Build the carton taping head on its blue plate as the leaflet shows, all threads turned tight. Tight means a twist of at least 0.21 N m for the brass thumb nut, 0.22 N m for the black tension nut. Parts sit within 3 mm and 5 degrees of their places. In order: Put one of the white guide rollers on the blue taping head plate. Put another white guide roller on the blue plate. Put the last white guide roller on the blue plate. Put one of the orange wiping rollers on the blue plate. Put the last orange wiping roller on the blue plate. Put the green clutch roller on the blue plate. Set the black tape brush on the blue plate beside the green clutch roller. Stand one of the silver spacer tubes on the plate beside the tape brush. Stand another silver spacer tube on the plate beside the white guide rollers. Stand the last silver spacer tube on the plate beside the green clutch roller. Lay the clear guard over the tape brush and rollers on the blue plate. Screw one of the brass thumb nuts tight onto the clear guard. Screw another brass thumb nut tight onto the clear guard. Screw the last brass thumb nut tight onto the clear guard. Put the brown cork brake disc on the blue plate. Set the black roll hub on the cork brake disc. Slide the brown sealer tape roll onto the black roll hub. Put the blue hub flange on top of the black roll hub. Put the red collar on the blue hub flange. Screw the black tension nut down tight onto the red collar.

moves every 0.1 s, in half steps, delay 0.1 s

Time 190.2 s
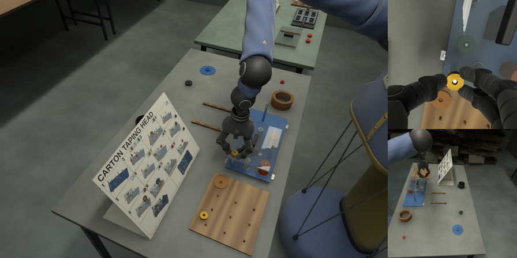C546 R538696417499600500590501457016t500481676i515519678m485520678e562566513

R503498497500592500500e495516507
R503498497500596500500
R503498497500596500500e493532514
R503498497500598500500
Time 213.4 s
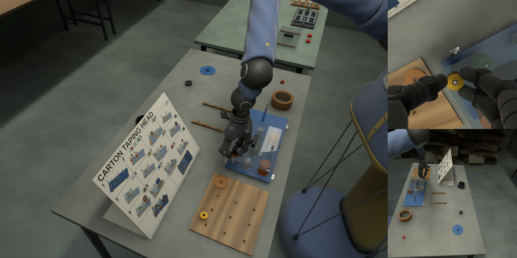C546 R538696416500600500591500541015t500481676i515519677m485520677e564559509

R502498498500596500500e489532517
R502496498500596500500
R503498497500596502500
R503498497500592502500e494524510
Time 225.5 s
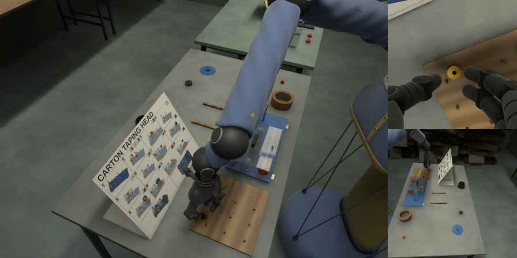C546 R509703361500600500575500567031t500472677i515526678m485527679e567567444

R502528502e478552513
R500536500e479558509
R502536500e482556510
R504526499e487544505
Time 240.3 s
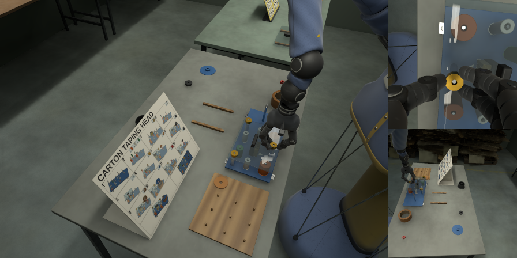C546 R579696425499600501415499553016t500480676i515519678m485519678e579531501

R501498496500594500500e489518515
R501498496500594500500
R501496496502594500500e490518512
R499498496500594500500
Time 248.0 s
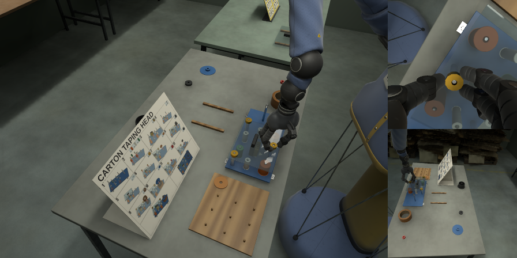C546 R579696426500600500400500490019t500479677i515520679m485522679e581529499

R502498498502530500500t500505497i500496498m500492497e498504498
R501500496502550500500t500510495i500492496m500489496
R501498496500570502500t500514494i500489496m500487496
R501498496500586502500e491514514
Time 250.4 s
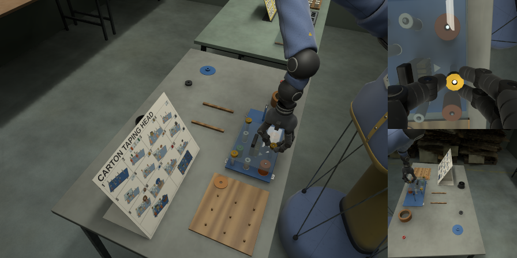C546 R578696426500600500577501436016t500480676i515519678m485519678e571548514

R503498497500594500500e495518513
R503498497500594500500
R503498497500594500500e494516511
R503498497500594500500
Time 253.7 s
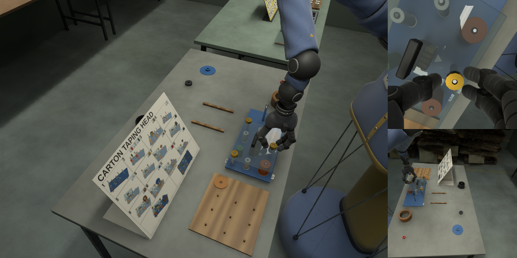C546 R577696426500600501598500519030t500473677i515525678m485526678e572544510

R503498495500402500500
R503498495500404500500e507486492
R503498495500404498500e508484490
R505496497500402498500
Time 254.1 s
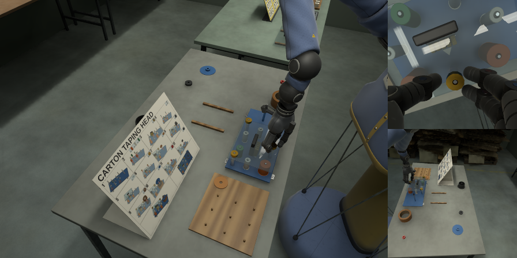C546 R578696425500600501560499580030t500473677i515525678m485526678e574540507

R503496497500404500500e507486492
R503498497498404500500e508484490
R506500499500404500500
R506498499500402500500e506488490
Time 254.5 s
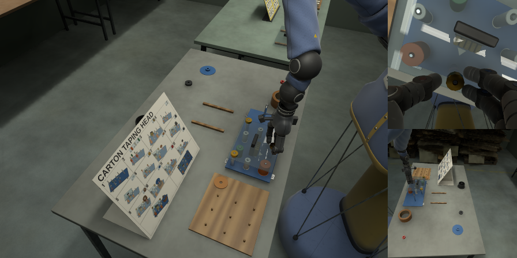C546 R578696425500600501491499600030t500473677i515525678m485526678e576536504

R504498499500402500500
R504498499500404498500e508486492
R504498499500404498500
R504496499500402500500e510486490
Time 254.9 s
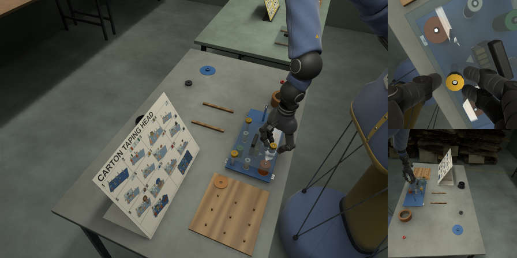C546 R579696425500600501426499567030t500473677i515525678m485526678e578533501

R502498502500402500500
R502498502500406500500e508486492
R502498502500408500500
R502498500500432500500
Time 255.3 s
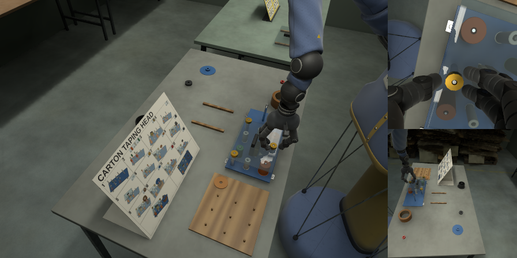C546 R579696426499600501400499501030t500473677i515525678m485526678e580529498

R502498498500470500500e502496498
hold
R502498498
Rt500501500i500499500m500499500
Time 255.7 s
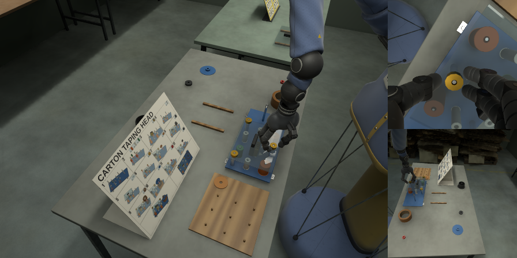C546 R579696426499600501401500488030t500473677i515525678m485526678e581528498

Rt500505500i500495500m500494500
hold
R502498500500502500500t500505500i500495500m500494500
Rt500505500i500495500m500494500
R503498497500506500500t500505500i500495500m500499500
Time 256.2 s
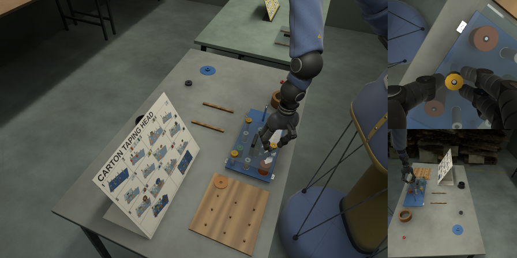C546 R579696426499600501401500489019t500478677i515520678m485520679e581529498

R503498497500510500500t500503498i500498499m500497498
R502498498500524500500t500508497i500494498m500493497
R501498496500542500500t500512495i500490496m500488496
R501498496500562500500t500509496i500493497m500492497e492512508
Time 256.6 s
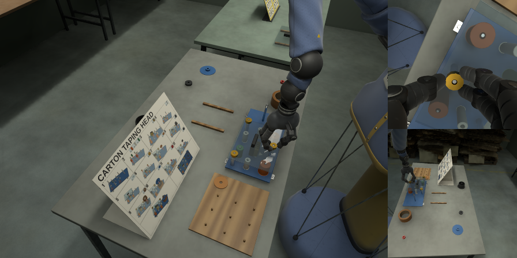C546 R579696426500600500400500508017t500480676i515519678m485519678e580530499

R501498496500580500500
R501498494502592500500t500511496i500492497m500491497e490516512
R501498496502594500500t500512496i500491497m500490497
R501496496500594502500e489518515
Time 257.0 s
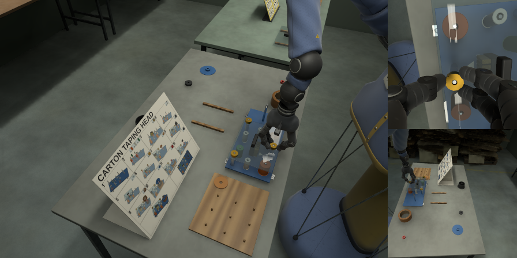C546 R579696425500600501426500567016t500480676i515519678m485519678e578533501

R499498496500594502500
R499498496500594500500t500512495e491518514
R499498496500594500500
R499498496500594502500
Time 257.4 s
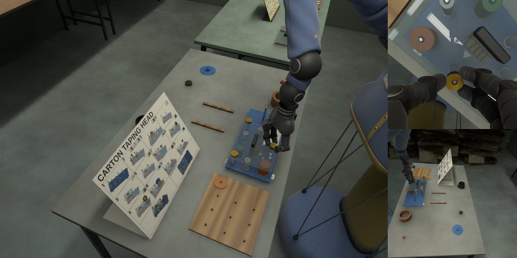C546 R579696425500600500488500599016t500480676i515519678m485519678e576536504

R500498498500594502500e491518514
R500498498500592500500
R500498498500594500500e491518516
R500498500502594500500
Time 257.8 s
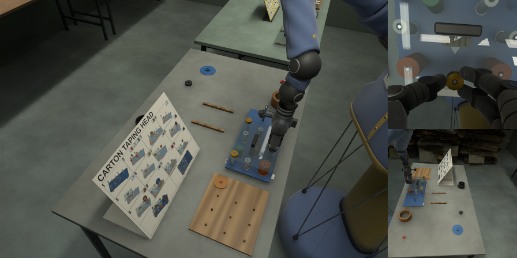C546 R578696425500600500556500583016t500480676i515519678m485519678e574540507

R500498500502594500500
R500498500500594502500e493518516
R500498500500594502500
R502498500500594500500e493516516
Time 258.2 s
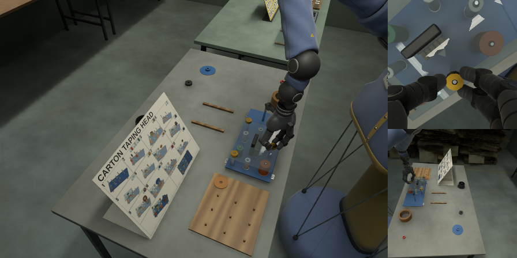C546 R578696425500600501597500526016t500480676i515519678m485519678e572544510

R502498500500594500500
R502498500502594502500
R502498500502592502500e492518512
R504498499500594500500
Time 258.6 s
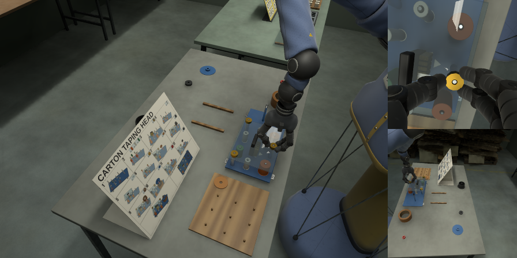C546 R578697426500600501590501457016t500480676i515519678m485519678e571547513

R504498499500594500500e496516517
R504498501500594500500
R504498499502594502500e492516512
R506498499502594502500
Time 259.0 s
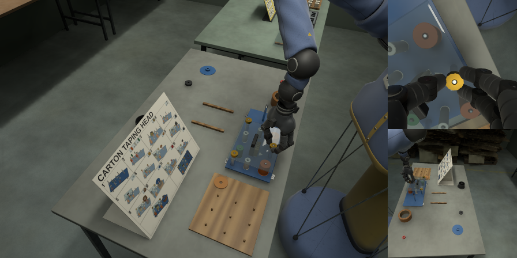C546 R578697427500600500540501408016t500480676i515519678m485518678e570551516

R505498497500594500500e496512509
R505498497500594500500
R505496497500594500500
R505498497500594500500e494520511
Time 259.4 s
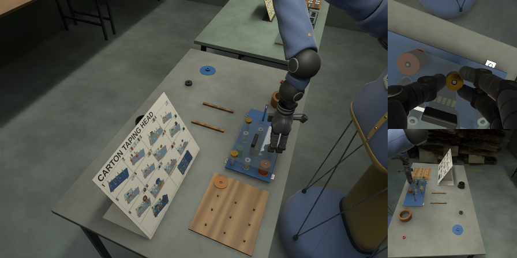C546 R579696427500600500470500405016t500480676i515519678m485518678e568554518

R505498497500592500500
R505498495502590500500
R503498495502562500500e495512505
R503498497500526500500
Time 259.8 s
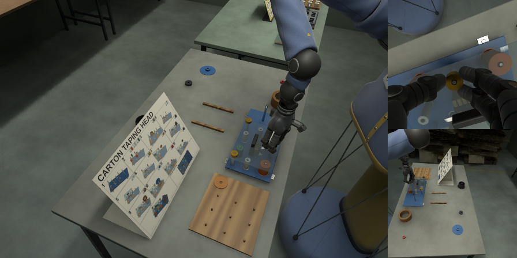C546 R579697426500600501422500437016t500480676i515519678m485518678e567557518

hold
hold
R502498498500498500500t500507498i500494498m500494498
R502498498500496500500t500501500i500499500m500499500
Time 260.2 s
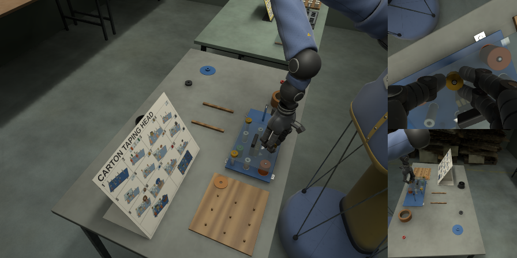C546 R579697426500600500419500441016t500480676i515519678m485518678e567557519

R503498497500488500500t500499500i500501500m500501500
R502498498500474500500t500498500i500503500m500503500
R502498498500446500500t500497500i500504500m500504500e503492497
R500498500500420500500t500496500i500504500m500504500
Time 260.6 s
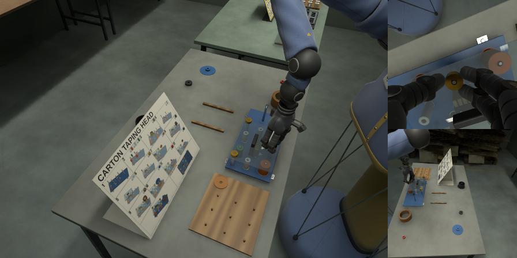C546 R579697426500600500434500425022t500477677i515522678m485522678e568556518

R500498500500408500500m500503500e505488497
R500498498500406500500m500503500
R498498498500406500500i500501500e505488495
R498498498500406500500t500499500i500501500
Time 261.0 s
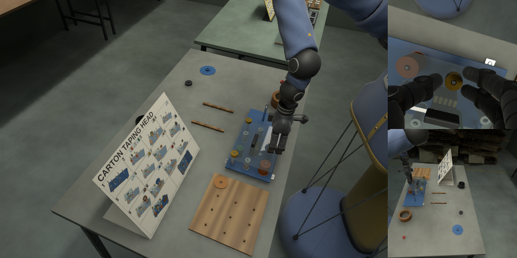C546 R578697426500600501499501400028t500474677i515524678m485525678e569553517

R500496498500406500500e507486494
R500498498500404500500
R499498496500406500500e505488493
R501498496500406500500
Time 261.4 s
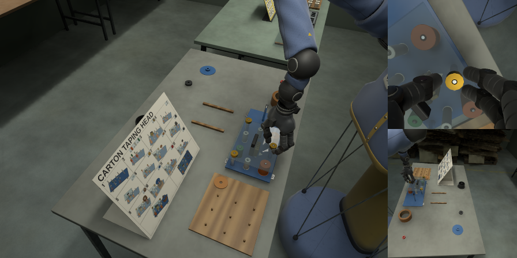C546 R578697426500600500558500419029t500473677i515525678m485526678e570550515

R501498496500406500500e506486490
R501498496500406500500
R501496496500406500500e506486490
R501498496500406500500
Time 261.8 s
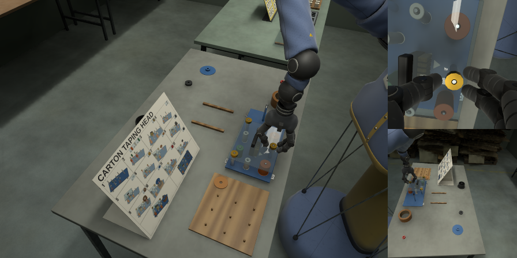C546 R578696426500600501599500486030t500473677i515525678m485526678e572546512

R501498496500406500500e506486489
R501498496500406500500
R503498495500404500500e506486490
R503498497500406500500
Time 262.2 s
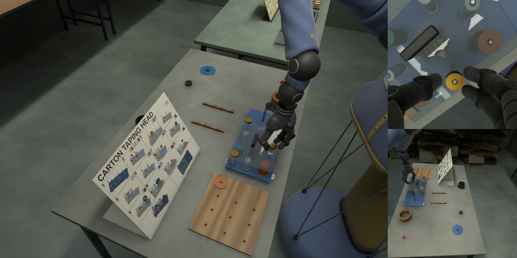C546 R578697425500600501584500555030t500473677i515525678m485526678e573542509

R503498495500406500500e506486490
R505498495500406500500
R505498497500406500500e508484490
R504498499500406498500
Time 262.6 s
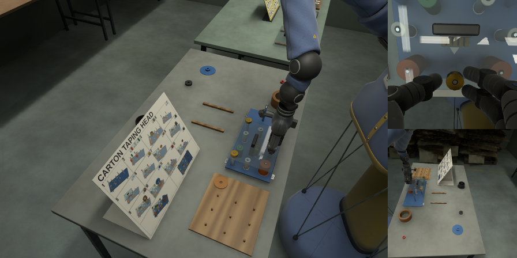C546 R578697425499600501535499594030t500473677i515525678m485526678e574540506

R504498499500406498500e507486492
R504498499500406500500
R504498499500406500500e508486490
R504498499500406500500
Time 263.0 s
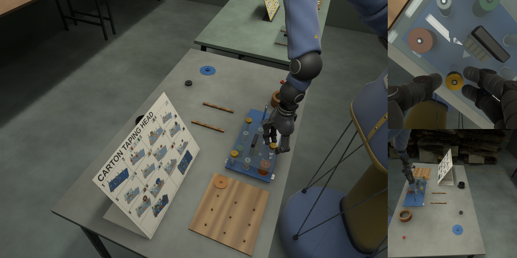C546 R579697425500600501457499590030t500473677i515525678m485526678e577535503

R506496499500406498500e508486492
R504498499500406498500
R502498500500424500500e507490492
R502498500500460500500
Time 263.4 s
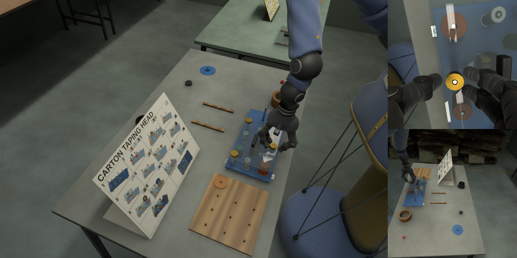C546 R579697425500600501410499544030t500473677i515525678m485526678e579532500

hold
hold
Rt500504500i500497500m500496500
R499498496500502500500t500505500i500495500m500494500
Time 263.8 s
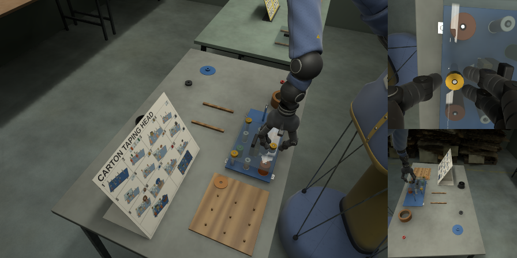C546 R579697426500600501408500540028t500474677i515525678m485525678e579531500

R499496496500504500500t500505500
R502498498500504500500t500505500i500495500m500494500
R503498497500508500500t500501500i500495500m500499500
R502498498500514502500i500495500m500499499
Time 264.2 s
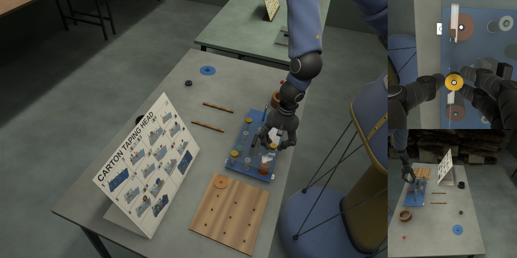C546 R579696425500600501410500544019t500478677i515520678m485521679e579532500

R502498498500530502500t500505498i500497499m500494498
R501498496500550500500t500514495i500492497m500488496e493510508
R501498496500570500500t500519493i500489495m500485495
R501498496500586500500t500518493i500488495m500484495e491516514
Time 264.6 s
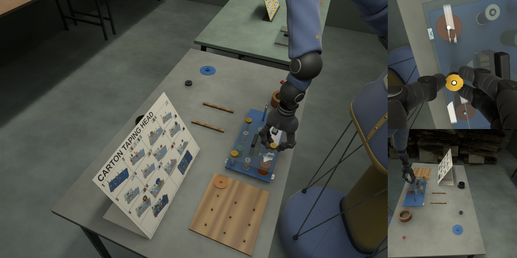C546 R579696425500600501431499573016t500480676i515518678m485520678e578533502

R499498496500594500500t500519492i500487495m500483494
R500498498500594502500t500520491i500485494m500481493e489518515
R500498498500594502500
R500498498500594500500e491518516
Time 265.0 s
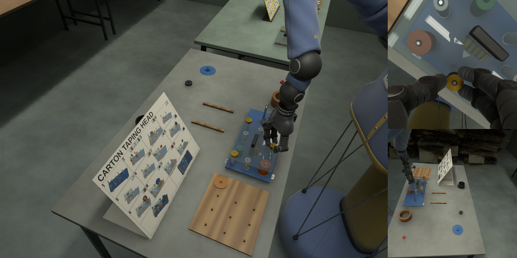C546 R578696425499600501486499599015t500481676i515517678m485519678e576536504

R500498498500594500500
R502498498500596500500
R502498498500596500500e491520514
R502498498500594500500
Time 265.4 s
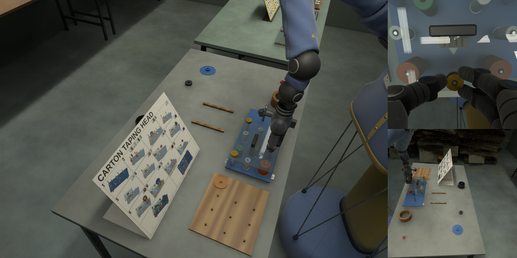C546 R578697425500600500563500578015t500481676i515517678m485519678e574541508

R502496498502594502500
R502496498502594502500e492518512
R502498498500594502500
R502498498500594500500e494518518
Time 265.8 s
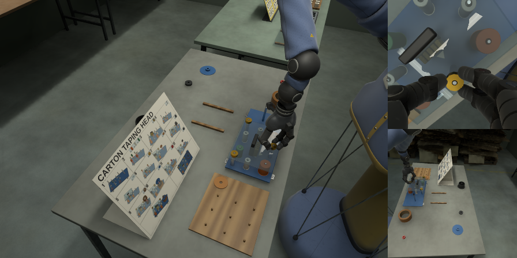C546 R577697426500600501598500518015t500481676i515517678m485519678e572545511

R502496498500594500500
R502496498500594502500e493516514
R501498496500590502500
R501498496500574502500
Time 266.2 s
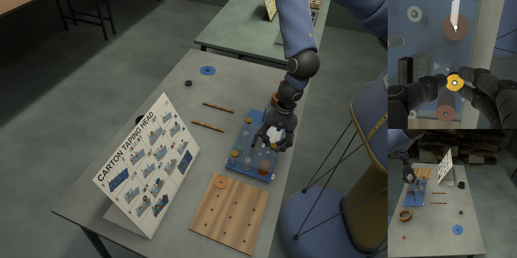C546 R578697426500600501586501450015t500481676i515517678m485519678e571548514

R501496496500560500500e498510509
R501496496500556500500
R501496496500556502500
R501498496500556502500
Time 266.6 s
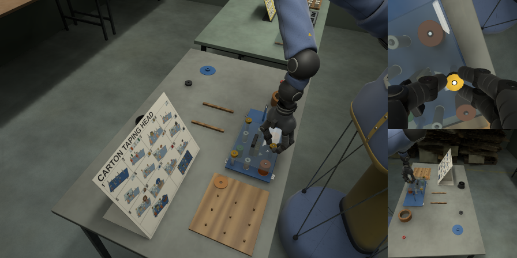C546 R578697427500600501556501417015t500481676i515517678m485519678e570550515

R499498496500554500500e497508507
R499496496500554500500
R501496496500556502500
R499496496500556502500
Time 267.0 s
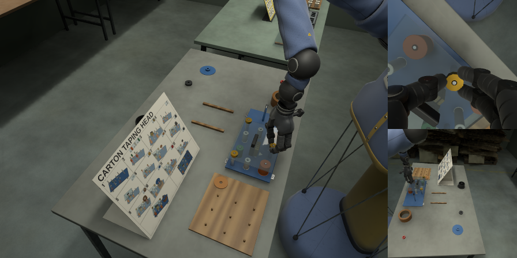C546 R579697427500600501518501402014t500481676i515516677m485519678e569552516

R499496496500548500500e499506506
R499496496500528500500
hold
hold
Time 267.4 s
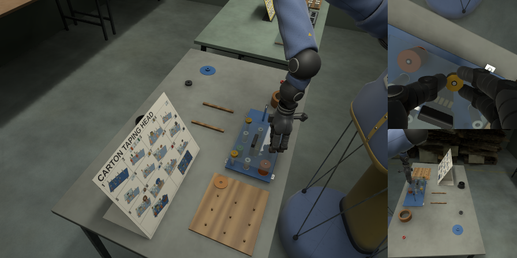C546 R579697427500600501496501400014t500481676i515515677m485520679e569553517

R497496497500526500500i500488495m500480492
R499496496500548500500
R499496496500556502500
R497496497502554502500e497506505
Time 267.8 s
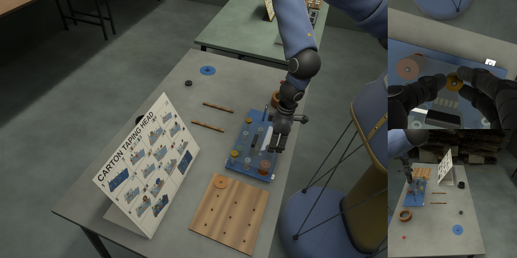C546 R579697426500600500469500405014t500481676i515514677m485521679e568555518

R496496499502534500500
R496496499500514500500i500492496
hold
hold
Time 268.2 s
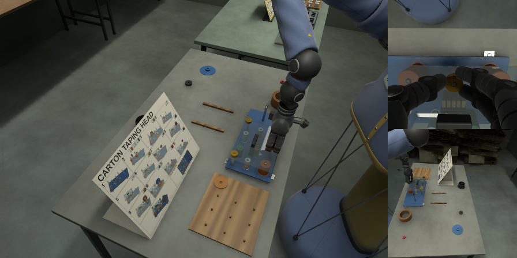C546 R579697426500600501455501411014t500481676i515514677m485520678e568555518

R496496499500498502500t500516493i500493497m500484494
R496494499t500505498i500497499m500494498
R496486499t500499500i500501500m500501500
R496472499t500498500i500502500m500502500
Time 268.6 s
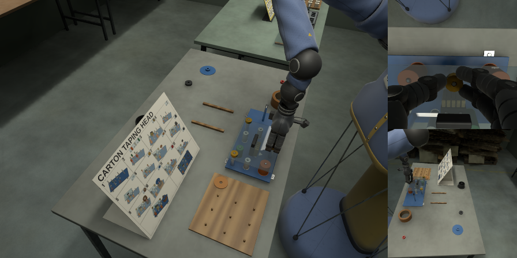C546 R579696426500600501455500410016t500479677i515515677m485521679e568555518

R498450500t500497500i500502500m500504500e521466514
R502438500500500500500t500495500i500506500m500506500e528454516
R502442498t500495500i500508501m500504500
R501454496i500508501
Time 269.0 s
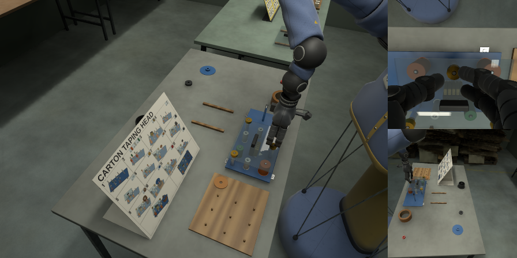C546 R579685427500600500455500411026t500475676i515520677m485526679e573546521

R499470496t500498500
R502482498
hold
hold
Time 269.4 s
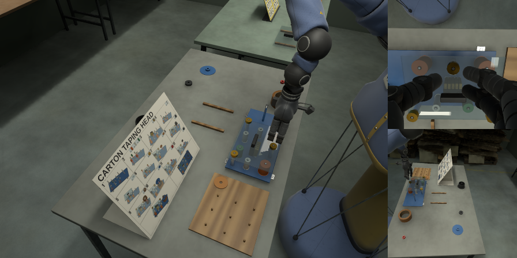C546 R579680426500600500455500411030t500473676i515525678m485526679e575544522

R502498498
hold
Ri500501500
Rt500491503i500510503m500509502
Rt500471507i500529506m500526505
Rt500447503i500551503m500548503
Rt500449498i500552497m500550498
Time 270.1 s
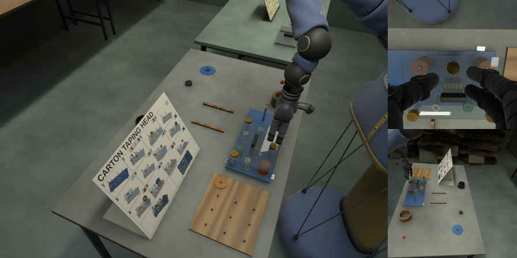C546 R579680426500600500455500411065t500455682i515543683m485542683e575544522

Rt500465494i500534495
Rt500483495i500519495m500522495
Rt500491497
hold
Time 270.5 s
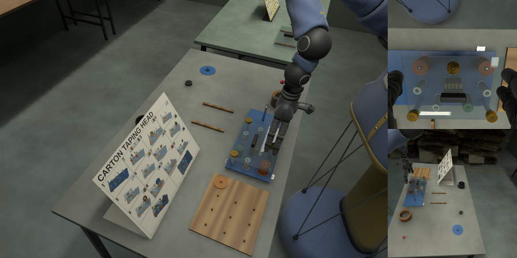C546 R579680426500600500455500411152t500411678i515587679m485587679e575544522

R502496498t500503499i500497499m500497499
R502484498500496500500t500512500i500488500m500488500
R502476500500490500500t500512500
R504490499500484500500t500511500i500489500m500489500
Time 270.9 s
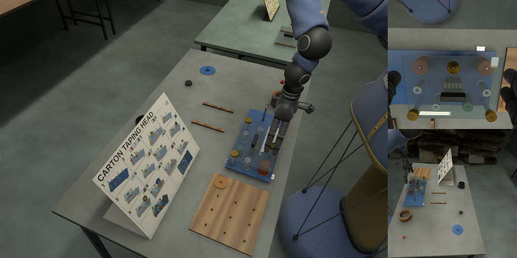C546 R578678426500600500457500410143t500416677i515581678m485582679e576542523

R503510497500482500500t500508500i500489500m500489500
R501518496500488500500t500506500i500489500m500489500
R500514498t500506500i500489500m500489500
R502506500t500506500i500489500m500489500
